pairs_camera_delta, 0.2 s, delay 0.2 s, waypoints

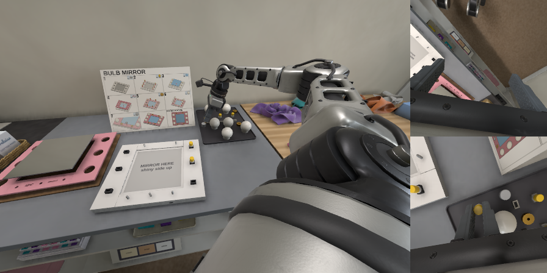R 6 -88 639, -36 72 60, -1 -64 76, 14. L -320 65 -27, 0 77 63, -68 47 -57, 110. Base. Head -48 39. Camera 430, 0 -77 -63

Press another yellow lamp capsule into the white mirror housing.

R: position x=-10 y=+57 z=-70 rotation rx=-0.7 ry=-31.1 rz=-25.5 grip=-14 | L: position x=+0 y=+0 z=+1 | base forward=+0 left=+0 turn_left=+0.0
